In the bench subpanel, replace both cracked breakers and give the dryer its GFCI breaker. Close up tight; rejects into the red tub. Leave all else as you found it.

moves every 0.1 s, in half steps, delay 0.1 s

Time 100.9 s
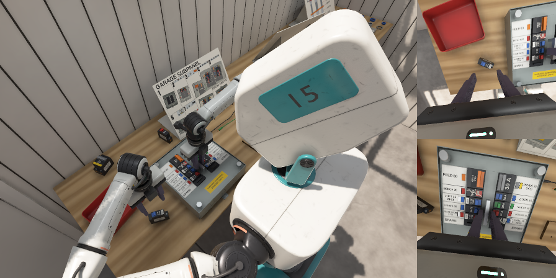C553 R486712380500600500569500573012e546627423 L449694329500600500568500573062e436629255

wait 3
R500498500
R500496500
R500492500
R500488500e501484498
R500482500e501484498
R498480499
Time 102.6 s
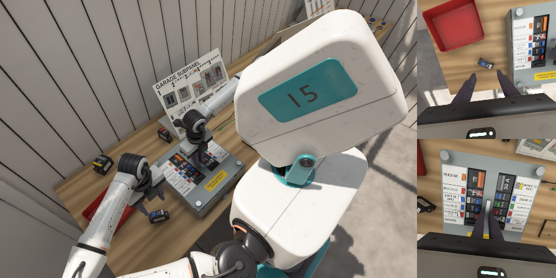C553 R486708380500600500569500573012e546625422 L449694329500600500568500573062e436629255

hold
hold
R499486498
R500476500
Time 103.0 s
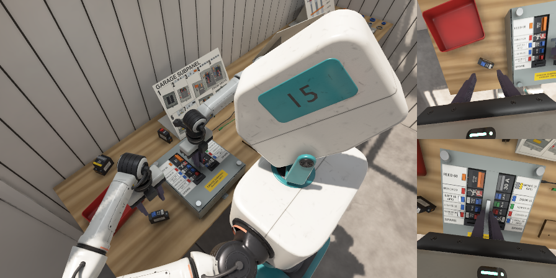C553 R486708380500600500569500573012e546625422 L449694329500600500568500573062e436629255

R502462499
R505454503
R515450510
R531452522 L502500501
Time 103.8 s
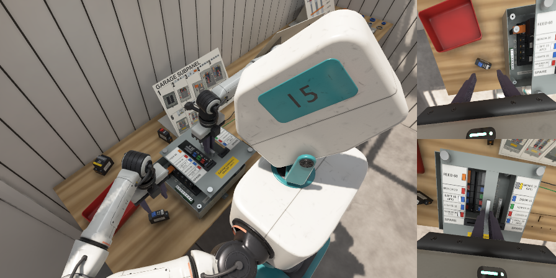C553 R499695390499600500568501573012e560619429 L452695332500600500568500573062e435629258

R594486569e611500533 L562516572
R594486569e615506526 L571518582
R594486569e617514517 L576520585
R594484569e616518507 L576522585
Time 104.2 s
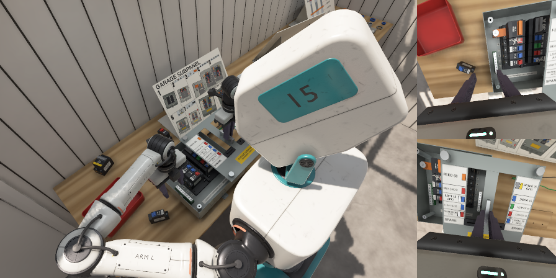C553 R520693405499600500568501573012e585619437 L466699349500600499568500573062e434627278

R594484569e620520497 L574522585
R594484569e617524488 L574520585
R594486569e612530479 L574520585
R592486568e606534472 L571522582
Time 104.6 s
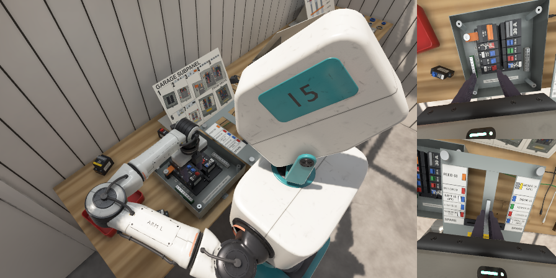C553 R540690420499600500568501573012e611624436 L483703367500600499568501573062e439628303

R584486561e585532470 L564524571
R570486551 L550522559
R550488536 L532520539
R530490525 L519516522
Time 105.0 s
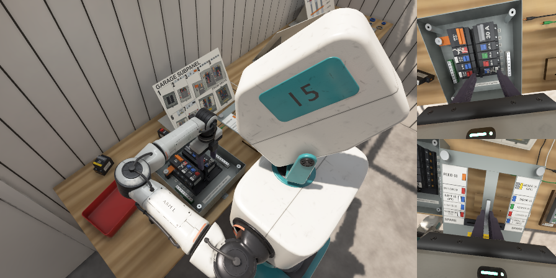C553 R558689432499600500568501573012e631632430 L496709382500600499568501573062e450631322

R514492513 L507508510
L501504502
hold
hold
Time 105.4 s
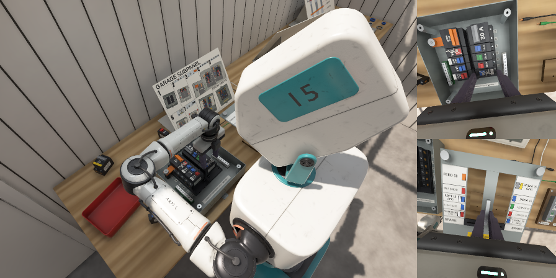C553 R560689434500600500569500573012e635634428 L498710384500600500568500573062e452632325

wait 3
L500502500
L502506499
L501514498
L499520498
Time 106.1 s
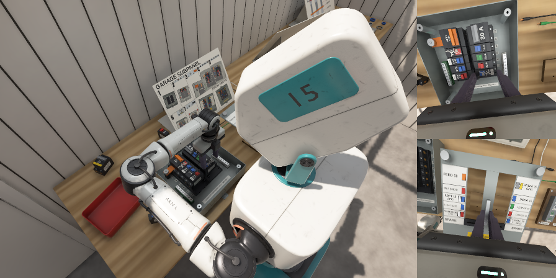C553 R560689434500600500569500573012e634634428 L498711384500600500568500573062e452633325

L499520498
L502518499
L502514499
L500510500
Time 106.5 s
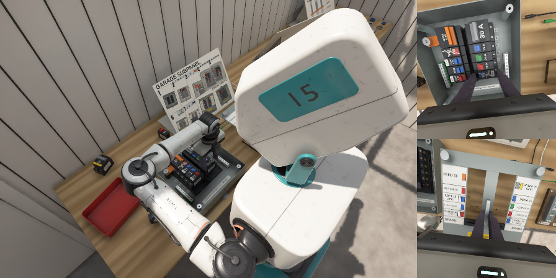C553 R560689434500600500569500573012e634634428 L498715384500600500568500573062e452635326

hold
hold
L499500498
hold
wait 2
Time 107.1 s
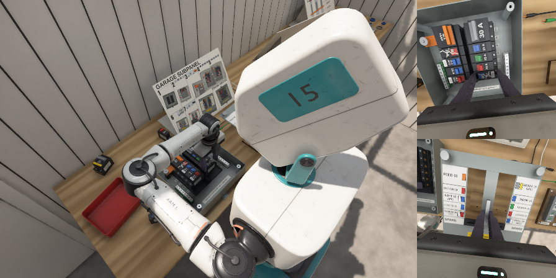C553 R560689434500600500569500573012e634634428 L498717384500600500568500573062e452636326

L500500500501500502460
L500500500501500502460
L501498498500500500460
hold
hold
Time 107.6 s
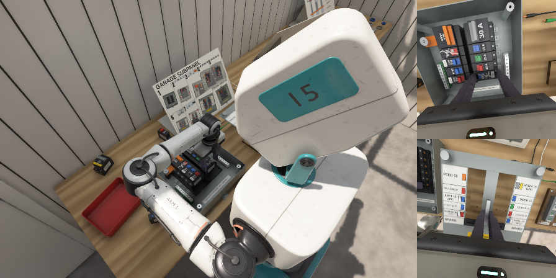C553 R560689434500600500569500573012e634634428 L498717384500600500568500573062e452636326

L500500500
hold
hold
L500500500500500500460
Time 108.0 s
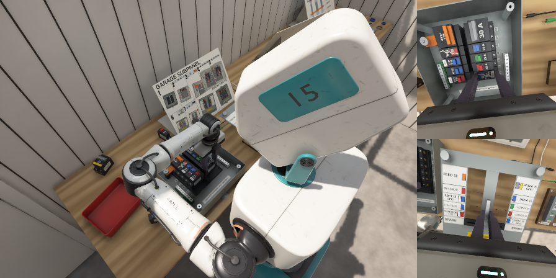C553 R560689434500600500569500573012e634634428 L498717384500600500568500573047e452636326

L500500500500500500490
L500500500500500500490
L500500500500500500490
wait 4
L500498500
L500494500
L500490500
L500482500
L500470500
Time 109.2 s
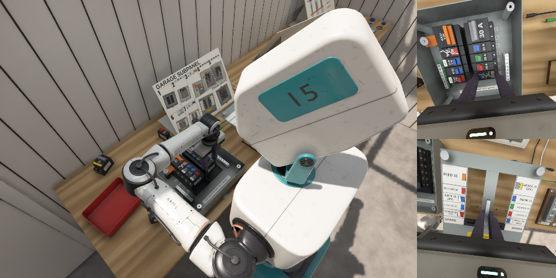C553 R560689434500600500569500573012e634634428 L498717384500600500568500573047e452636326

L501462498
L499454498
L499442498
R499492498 L501432498
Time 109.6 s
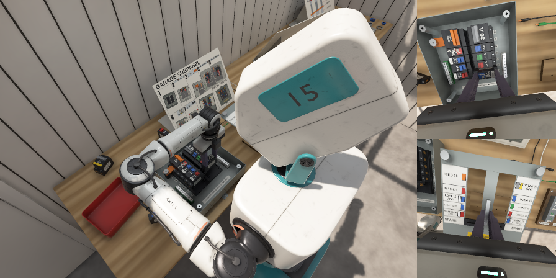C553 R560689434500600500569500573012e634634428 L498707384500600500568500573047e452631325

L499428498
L490432494
L478440490
L457456481500498500500
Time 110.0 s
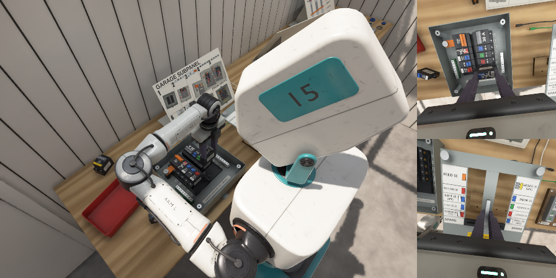C553 R560689434500600500569500573012e634634428 L497692383500600500568500573047e452624323

L437474470500496500500
L416490459500496500500
L402502455500496500500e458502427
L395508451500494500500
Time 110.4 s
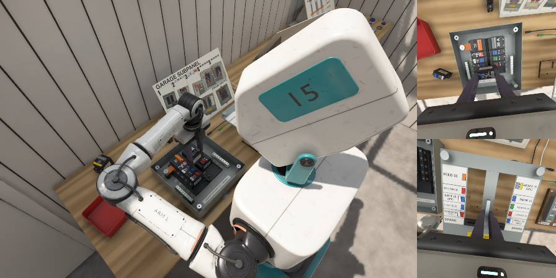C553 R560689434500600500569500573012e634634428 L481687377500600501567500575047e445622313

L395508451500494500500
L394510449498494501500
L393510451499494502500
L393508451501494502500
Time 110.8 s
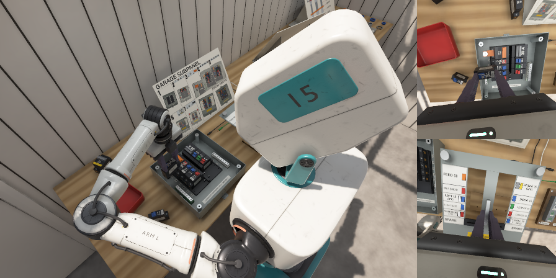C553 R560689434500600500569500573012e634634428 L460689367500600500564499577047e437625295

L395508451500494500500
L394508449498494501500
L395510451499494502500e495506454
L400514454501494502500e497504459
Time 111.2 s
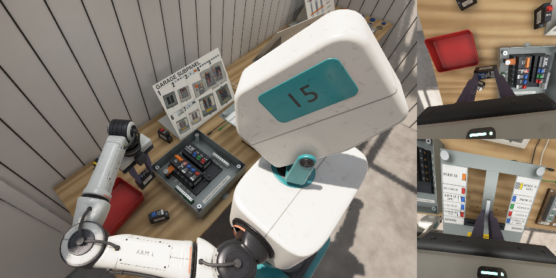C553 R560689434500600500569500573012e634634428 L434692356500600500560500580047e434629282

L409518459501494502500
L428524466
L450528477501496502500
L473526487
